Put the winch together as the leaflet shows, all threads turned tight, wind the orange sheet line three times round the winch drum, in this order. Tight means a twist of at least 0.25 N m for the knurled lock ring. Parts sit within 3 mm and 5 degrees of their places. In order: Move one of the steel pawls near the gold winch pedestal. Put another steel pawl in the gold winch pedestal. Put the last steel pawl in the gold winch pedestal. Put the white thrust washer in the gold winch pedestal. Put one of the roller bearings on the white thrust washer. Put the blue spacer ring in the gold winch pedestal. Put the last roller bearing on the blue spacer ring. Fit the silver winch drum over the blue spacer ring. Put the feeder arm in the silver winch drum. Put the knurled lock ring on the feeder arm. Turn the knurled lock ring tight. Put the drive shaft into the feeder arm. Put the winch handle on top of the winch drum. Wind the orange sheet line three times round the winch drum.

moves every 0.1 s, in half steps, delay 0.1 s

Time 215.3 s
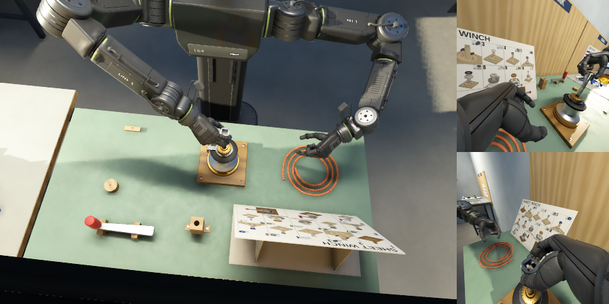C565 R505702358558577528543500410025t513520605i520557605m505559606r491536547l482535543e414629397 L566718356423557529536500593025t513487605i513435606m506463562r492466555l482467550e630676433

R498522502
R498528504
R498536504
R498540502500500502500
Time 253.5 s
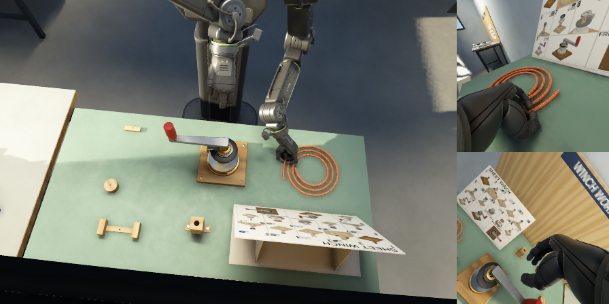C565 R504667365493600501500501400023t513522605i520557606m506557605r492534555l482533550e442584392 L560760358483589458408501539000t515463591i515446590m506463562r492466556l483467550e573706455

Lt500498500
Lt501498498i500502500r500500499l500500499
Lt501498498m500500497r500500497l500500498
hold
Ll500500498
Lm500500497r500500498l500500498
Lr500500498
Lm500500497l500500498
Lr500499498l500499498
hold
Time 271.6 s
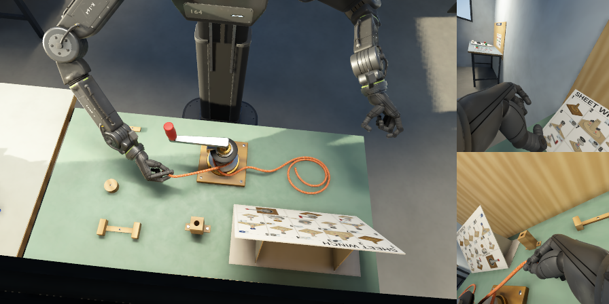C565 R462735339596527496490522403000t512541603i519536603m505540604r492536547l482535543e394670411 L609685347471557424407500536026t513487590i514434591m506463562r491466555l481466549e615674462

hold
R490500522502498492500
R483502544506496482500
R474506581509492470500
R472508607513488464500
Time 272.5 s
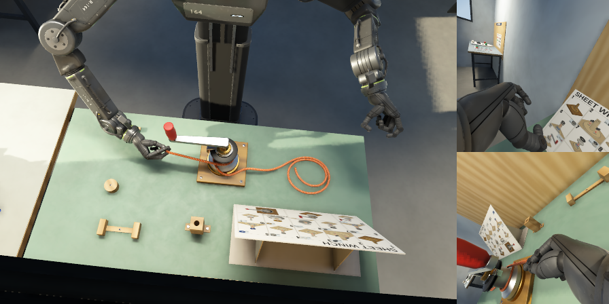C565 R459736367600501509508536407000t512541603i519536603m505540604r492536547l482535543e388670420 L609685347471557424407500536026t513487590i514434591m506463562r491466555l481466549e615674462

R558496631526476496500
R574494623528474507500
R592490610528474517500
R604486596527474528500
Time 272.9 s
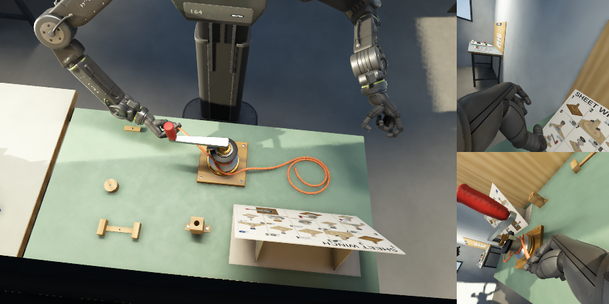C565 R470735387598499521519550415000t512541603i519536603m505540604r492536547l482535543e385668424 L609685347471557424407500536026t513487590i514434591m506463562r491466555l481466549e615674462

R613484578525476534500
R617482562521476540500
R619482546519478544500
R619480532515480546500
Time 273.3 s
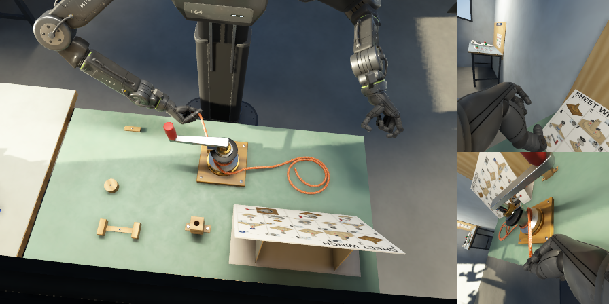C565 R489734398593515534517564426000t512541603i519536603m505540604r492536547l482535543e388668419 L609685347471557424407500536026t513487590i514434591m506463562r491466555l481466549e615674462

R620480516513482546500
R622482502509484548500
R626484486505486548500
R627486472499488550500
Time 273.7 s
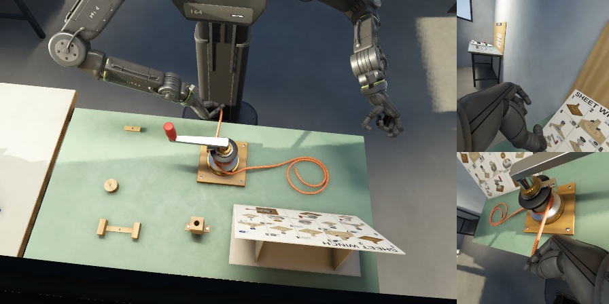C565 R508732399582536545506572431000t512541603i519536603m505540604r492536547l482535543e401674406 L609685347471557424407500536026t513487590i514434591m506463562r491466555l481466549e615674462

R629486452493490548500e660502385
R627486436489492546500e670482393
R616488418483492540500e664466409
R604488402479492534500e653458429
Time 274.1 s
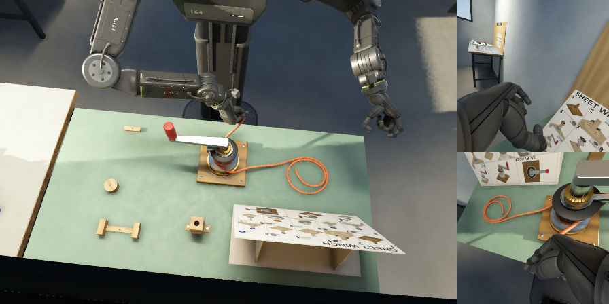C565 R529731390567557547491569428000t512542603i519536603m505540604r492536547l482535543e428673388 L610685347471557424407500536026t513487590i514434591m506463562r491466555l481466549e615674462

R586488388474492526500e627458450
R568490375472490521500e605458464
R544490367472490513500e580462474
R523492360470488509500e562464481
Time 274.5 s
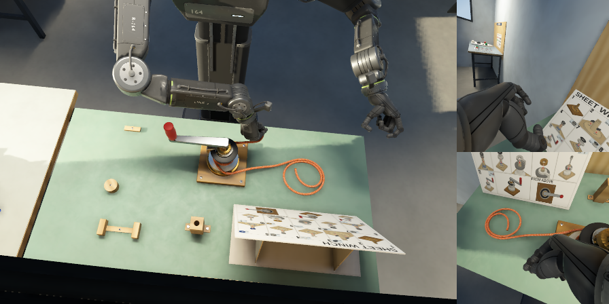C565 R541730370556572542487557419000t512542603i519536603m505540604r492536547l482535543e446666381 L610685347471557424407500536026t513487590i514434591m506463562r491466555l481466549e615674462

R503492356470488507500e538480491
R485492354470486505500e522506504
R463492359472486505500e506516508
R443494365476488504500e494508504
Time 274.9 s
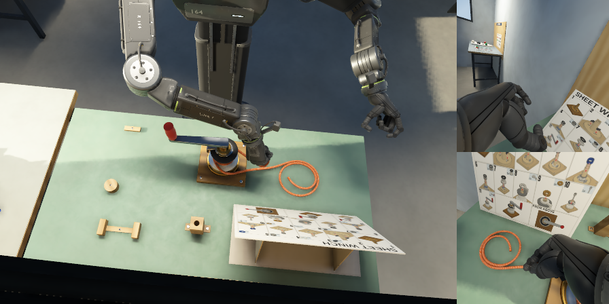C565 R540729346551579534493543410000t512542603i519536603m505540604r492536547l482535543e451665380 L610685347471557424407500536026t513487590i514434591m506463562r491466555l481466549e615674462

R422496377476492502500e478496498
R406494390478496502500
R390492404478502498500
R380492414478506496500
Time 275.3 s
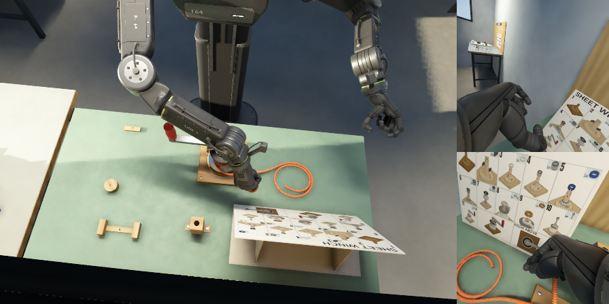C565 R527728327548584526495532405000t512542603i519536603m505540604r492536547l482535543e446664380 L610685347471557424407500536026t513487590i514434591m506463562r491466555l481466549e615674462

R378490416480510492500
R380490412480512490500
R382490412482516494500e454494505
R382490414482518500500e464488503
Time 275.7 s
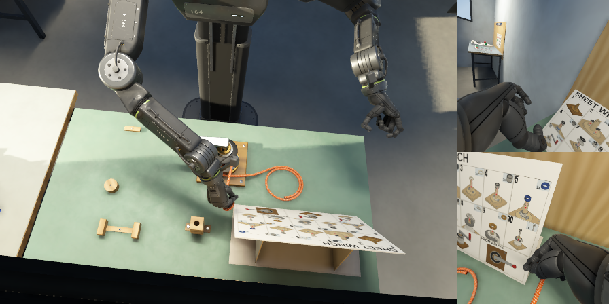C565 R507727312553584514490522403000t512542603i519536603m505540604r492536547l482535543e435664381 L609685347471557424407500536026t513487590i514434591m506463562r491466555l481466549e615674462

R377490422482520508500e466484501
R373492434482522514500
R365496449482524516500
R361502459482524518500
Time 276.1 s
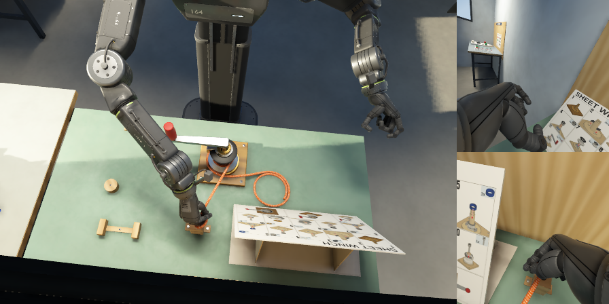C565 R487726300549587499478512403000t512542602i519536603m505540604r492536547l482535543e429662382 L610685347470557424407500536026t513487590i514434591m506463562r491466555l481466549e615674463

R357506473484522516500
R356508485484522514500e436500525
R354508501484520512500e425500533
R354508515484518508500e419502542
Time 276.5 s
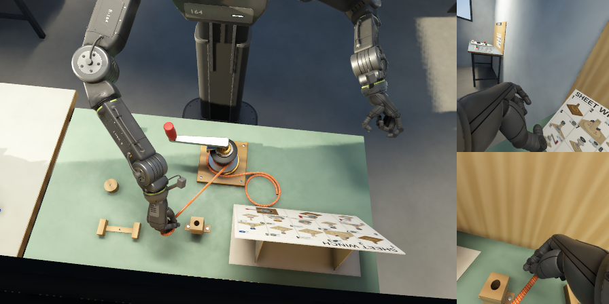C565 R463728296540590486465501406000t512542602i519536603m505540604r492536547l482535543e418662386 L610685347470557424407500536026t513487590i514434591m506463562r491466555l481466549e615674463

R357510533486516504500
R363512551488514496500
R371514572492510488500
R384514590494508480500
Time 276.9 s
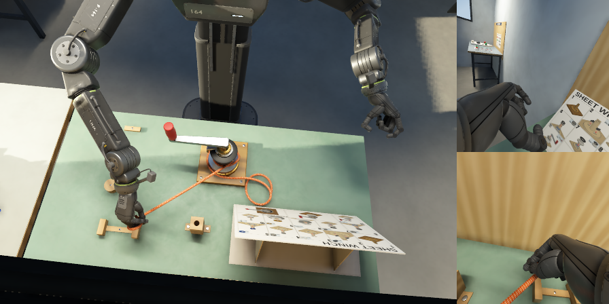C565 R441730302539589476457494410000t512542602i519536603m505540604r492536547l482535543e403663397 L609685347470557424407500536026t513487590i514434591m506463562r491466555l481466549e615674463

R396516606496504476500
R406516618498502474500
R416516626499500472500
R428514631501498470500
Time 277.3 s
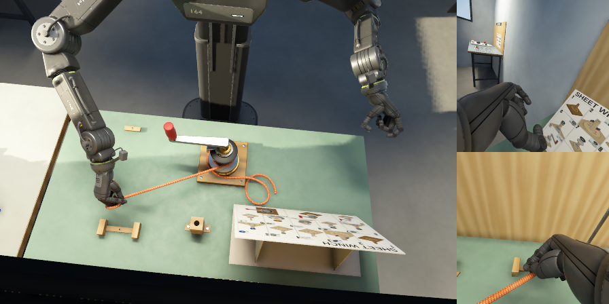C565 R425732320550583473455498411000t512542602i519536603m505540604r492536547l482535543e388664415 L609685347470557424407500536026t513487590i514434591m506463562r491466555l481466549e615674463

R445514637503496470500
R459512643507494468500
R473512647509494468500
R485510648511492468500
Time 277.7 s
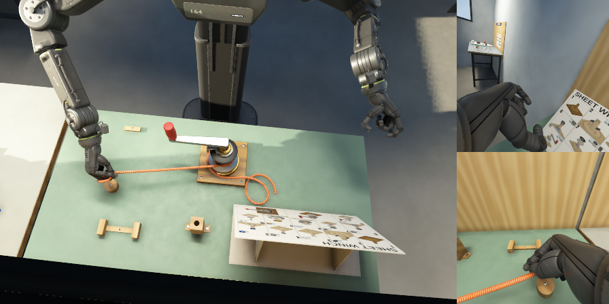C565 R417734342563574476457508410000t512542602i519536603m505540604r492536547l482535543e379659432 L609685347471557424407500536026t513487590i514434591m506463562r491466555l481466549e615674462

R501510650513492470500
R513506648513490470500
R533504643515488468500
R553498637517484466500
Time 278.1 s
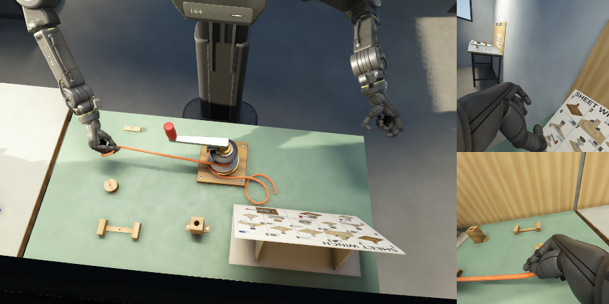C565 R418734366575564484463521409000t512542602i519536603m505540604r492536547l482535543e375652445 L609685347471557424407500536026t513487590i514434591m506463562r491466555l481466549e615674462

R570494629519482464500
R584490622519482466500
R596490614521482466500
R606488606521480470500
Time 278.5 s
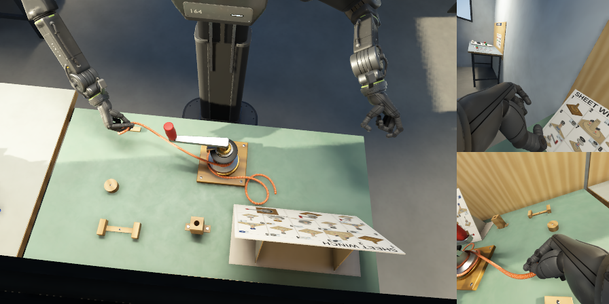C565 R430733386587549498477536410000t512542602i519536603m505540604r492536547l482535543e373647449 L609685347471557424407500536026t513487590i514434591m506463562r491466555l481466549e615674462

R614488596523480472500
R620486588524480476500
R626484580524480482500
R631482572524480488500
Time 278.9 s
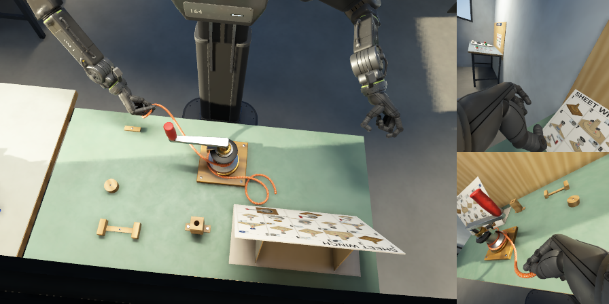C565 R449730401592536512492550414000t512542602i519536603m505540604r492536547l482535543e374648449 L609685347471557424407500536026t513487590i514434591m506463562r491466555l481466549e615674462

R637480561524480492500
R641480549524480496500
R645478535522480500500e526556413
R644478523520480504500
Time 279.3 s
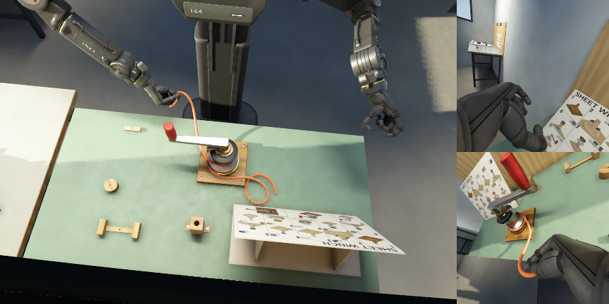C565 R472727410591530527503561421000t512542602i519536603m505540604r492536547l482535543e376656441 L609685348471557423407500536026t513487590i514434591m506463562r491466555l481466549e615674462

R644476505518482506500
R638476493518482508500
R618478488514486508500
R590482488510488506500e562530407
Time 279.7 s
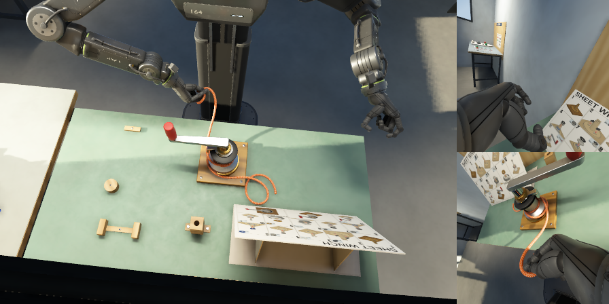C565 R494723410587530539508569428000t512542602i519536603m505540604r492536547l482535543e386666421 L609685347471557424407500536026t513487590i514434591m506463562r491466555l481466549e615674462

R552488491
R524492496
R506498500
hold
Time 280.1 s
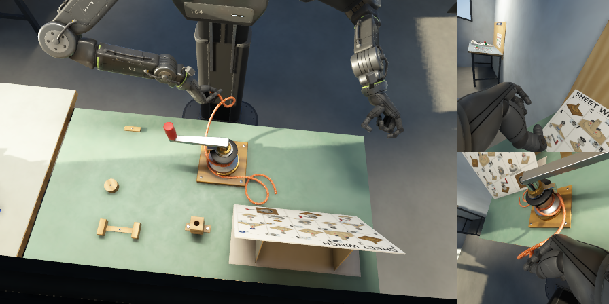C565 R501722409585530542509571430000t512542602i519536603m505540604r492536547l482535543e391668414 L610685347471557424407500536026t513487590i514434591m506463562r491466555l481466549e615674462

hold
hold
hold
hold
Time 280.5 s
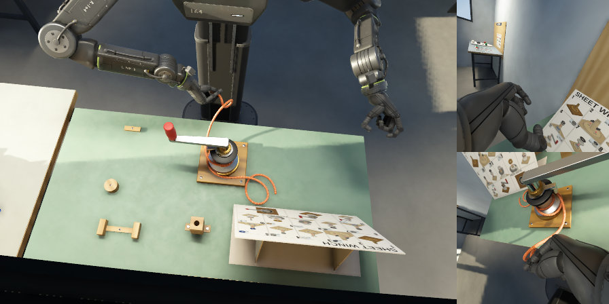C565 R501722409585530542509571430000t512542602i519536603m505540604r492536547l482535543e391668414 L609685347471557424407500536026t513487590i514434591m506463562r491466555l481466549e615674462

R498500502
hold
hold
hold
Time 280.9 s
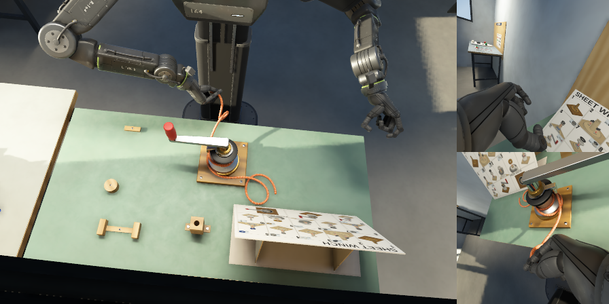C565 R501722409586530542509571430000t512542602i519536603m505540604r492536547l482535543e391668414 L609685347471557424407500536026t513487590i514434591m506463562r491466555l481466549e615674462

hold
hold
hold
hold
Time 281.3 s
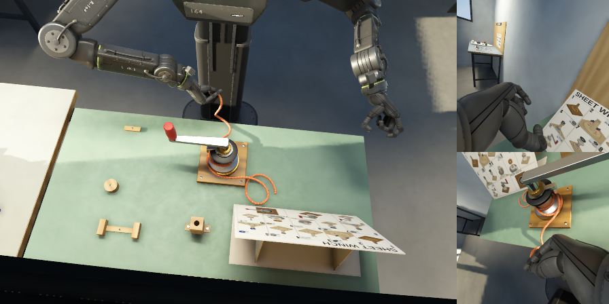C565 R501722409586530542509571430000t512542602i519536603m505540604r492536547l482535543e391668414 L609685347471557424407500536026t513487590i514434591m506463562r491466555l481466549e615674462

hold
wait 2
R520496492502498506500
R544492481502496514500
R581488470502494524500e592514402
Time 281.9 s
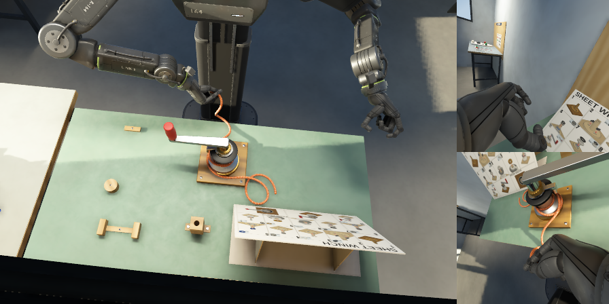C565 R502722408585531542509571430000t512542602i519536603m505540604r492536547l482535543e394669410 L609685347471557424407500536026t513487590i514434591m506463562r491466555l481466549e615674462

R613490466501492534500e634512375
R633492459499490540500
R639496455495490542500
R637498445489492538500e686480404
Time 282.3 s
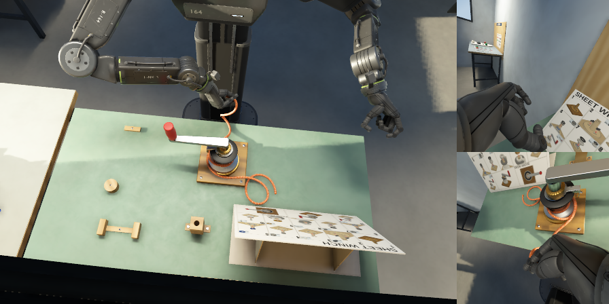C565 R520721402576546547499572431000t512542602i519536603m505540604r492536547l482535543e418670390 L609685347471557424407500536026t513487590i514434591m506463562r491466555l481466549e615674462

R629500436485494534500
R616500418481494528500
R604502404480494524500
R590504388478494518500e614490490
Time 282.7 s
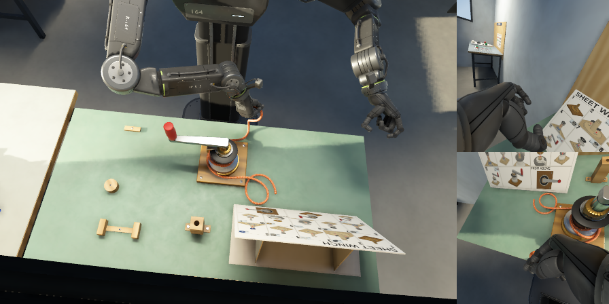C565 R541722390563563546489566425000t512543602i519536603m505540604r492536547l482535543e445665380 L610685347471557424407500536026t513487590i514434591m506463562r491466555l481466549e615674462

R578508379476492514500t505526484e596518510
R558512369476492510500e578538525
R539516365476492508500e569540529
R515520362476492506500e554522521
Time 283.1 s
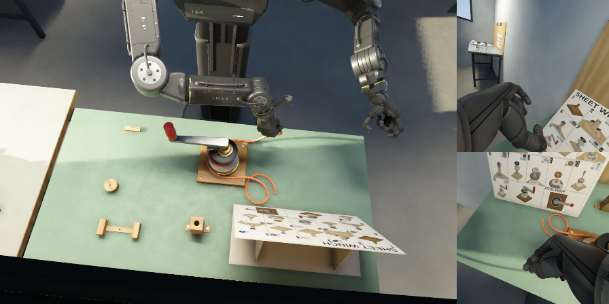C565 R554724370555573541487555418000t512543602i519536603m505540604r492536547l482535543e459669383 L610685347471557424407500536026t513487590i514434591m506463562r491466555l481466549e615674462

R491520360476490504500
R461516365478490502500
R434510369478490500500
R410506384480492500500
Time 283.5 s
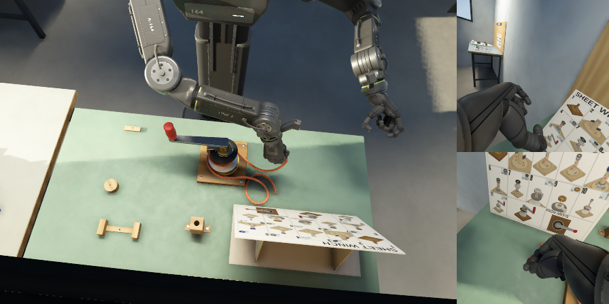C565 R553727347550579536491545411000t512543602i519536603m505540604r492536547l482535543e463668383 L610685347471557424407500536026t513487590i514434591m506463562r491466555l481466549e615674462

R392504394480492500500
R380504406480496500500e430490485
R372504414480498500500
R369504428480502498500
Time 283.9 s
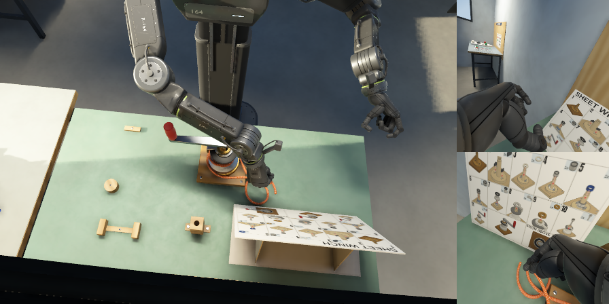C565 R536728329548583529495536407000t512543602i519536603m505540604r492536547l482535543e453667381 L609685347471557424407500536026t513487590i514434591m506463562r491466555l481466549e615674462

R363504439480506496500
R359504447480510490500
R357508453480514484500e390512526
R353512465480518474500e385518538
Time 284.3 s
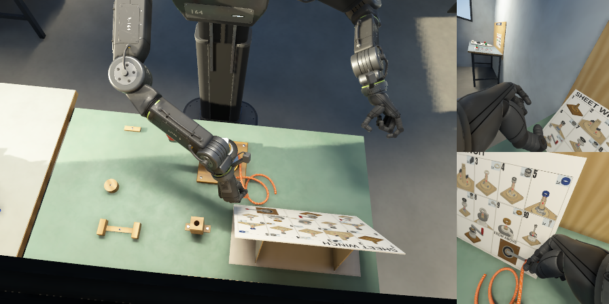C565 R514729318552584518493525403000t512543602i519536603m505540604r492536547l482535543e436668383 L610685347470557424407500536026t513487590i514434591m506463562r491466555l481466549e615674462

R352514481481520468500
R356516507483520460500
R365518531487518456500
R379520554489514452500
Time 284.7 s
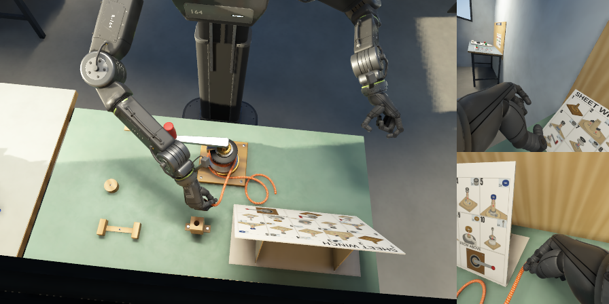C565 R491731315567574503486517402000t512543602i519536603m505540604r492536547l482535543e416673393 L609685347470557424407500536026t513487590i514434591m506463562r491466555l481466549e615674463

R395520566491510450500e405484558
R409520574495508450500e422442521
R415520578497508450500e442426499
R422520585501504450500e456440503
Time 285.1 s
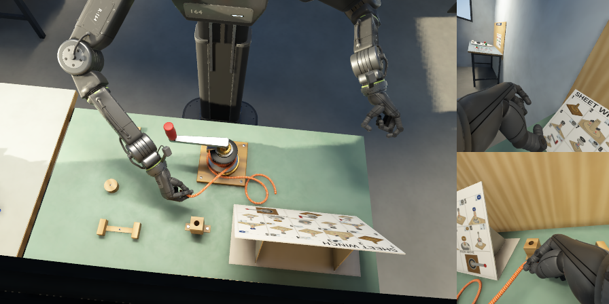C565 R475734325584553496485516402000t512543602i519536603m505540604r492536547l482535543e402668400 L609685348471557424407500536026t513487590i514434591m506463562r491466555l481466549e615674462

R426516593505500450500
R438512603509494448500
R446510611511492450500
R458510623515488452500
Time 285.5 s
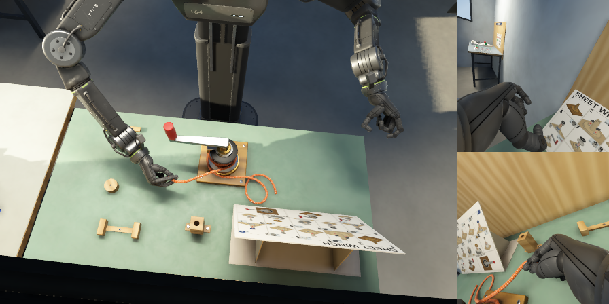C565 R463736339596528496489522403000t512543602i519535603m505540604r492536547l482535543e396664404 L609685347470557424407500536026t513487590i514434591m506463562r491466555l481466549e615674462

R468510633517484454500e473516547
R477504640521480462500e467512553
R479498644522480474500e457500563
R473484643522484494500e439470579
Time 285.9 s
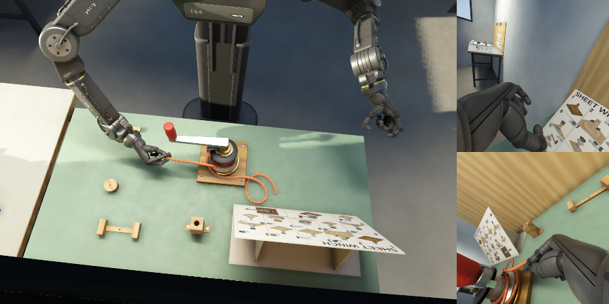C565 R458736361600504505503532405000t512543602i519536603m505540604r492536547l482535543e390666413 L609685347471557424407500536026t513487590i514434591m506463562r491466555l481466549e615674462

R465472639520490516500e428442595
R458460627517494532500e424420611
R458456615513498540500e434416617
R460454603511500544500e446416623
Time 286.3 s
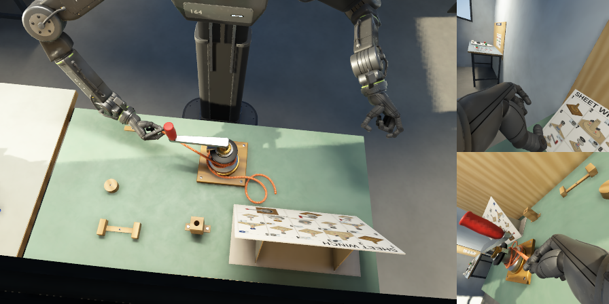C565 R452732383599512510504543410000t512543602i519536603m505540604r492536547l482535543e378655430 L609685347471557424407500536026t513487590i514434591m506463562r491466555l481466549e615674462

R464456597509500546500
R486462590511498538500
R518472584513494528500
R563486571516488510500
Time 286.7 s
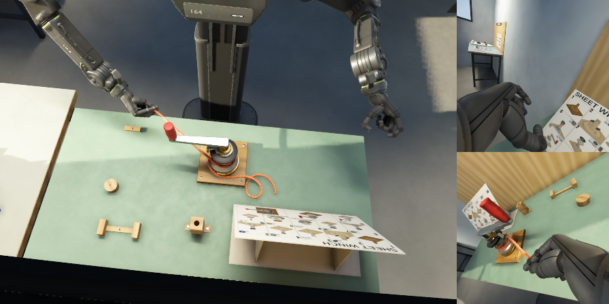C565 R447726398593534511493548413000t512543602i519536603m505540604r492536547l482535543e373644448 L609685347471557423407500536026t513487590i514434591m506463562r491466555l481466549e615674462

R603500554518484496500
R633508538522480486500
R645510527524480486500
R648508515522480488500
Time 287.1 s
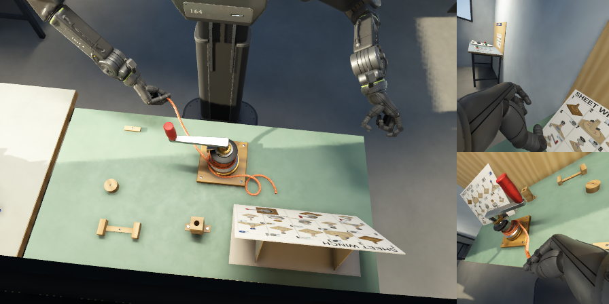C565 R463725407592531522501557418000t512543602i519535603m505540604r492536547l482535543e375652442 L609685348471557424407500536026t513487590i514434591m506463562r491466555l481466549e615674462

R650506505520480494500
R650504493518482502500
R650500485518482512500e580600408
R648498477514484524500e598594398
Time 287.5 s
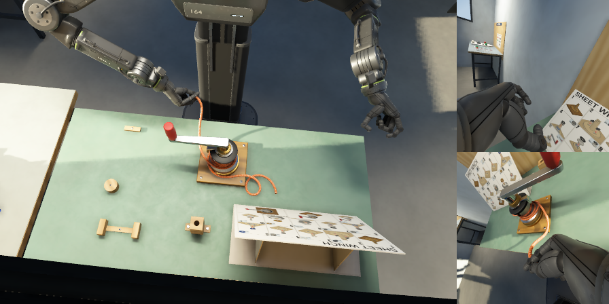C565 R488726408590525536512566426000t512543602i519535603m505540604r492536547l482535543e384669429 L609685347471557424407500536026t513487590i514434591m506463562r491466555l481466549e615674462

R645496471511486536500e620584386
R646496473505488544500e642578381
R648498477501490548500e666566383
R648500477495492548500e684548389
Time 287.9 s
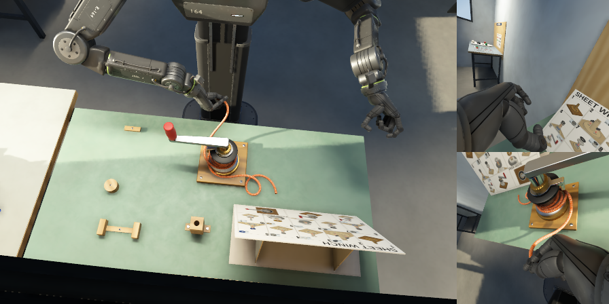C565 R512727404580538546505573432000t512543602i519535603m505540604r492536547l482535543e406683410 L609685347471557424407500536026t513487590i514434591m506463562r491466555l481466549e615674462

R645504469491494546500e694526400
R633516461487494544500e690508418
R615530456485494542500e675496441
R575554455489496532500e623496470
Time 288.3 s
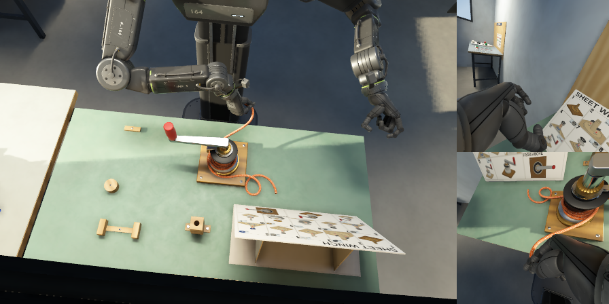C565 R535730398566559547489569428000t512543602i519535603m505540604r492536547l482535543e437686395 L610685347471557424407500536026t513487590i514434591m506463562r491466555l481466549e615674462

R535572455492498520500
R501576462
R485570470e504520520
R486548480
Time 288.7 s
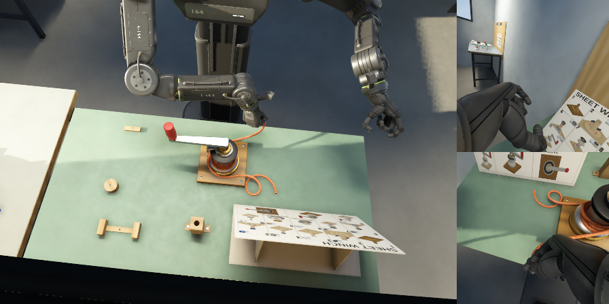C565 R542741391557568546482565426000t512543602i519535603m505540604r492536547l482535543e445687395 L610685347471557424407500536026t513487590i514434591m506463562r491466555l481466549e615674462

hold
hold
hold
R496500502
